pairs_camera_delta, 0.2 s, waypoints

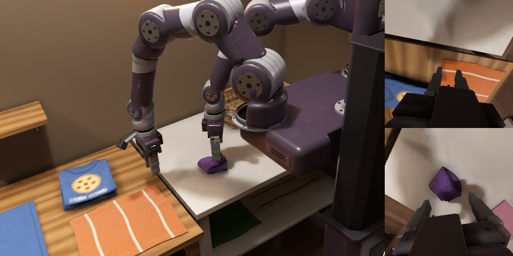R 89 71 1265, 10 85 52, 13 -53 84, 94. L -131 126 1181, 10 85 52, 50 41 -77, 33. Base. Camera 806, -10 -85 -52

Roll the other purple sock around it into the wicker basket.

R: position x=-9 y=+9 z=+1 rotation rx=+0.0 ry=+0.0 rz=+0.5 | L: position x=+0 y=+0 z=+0
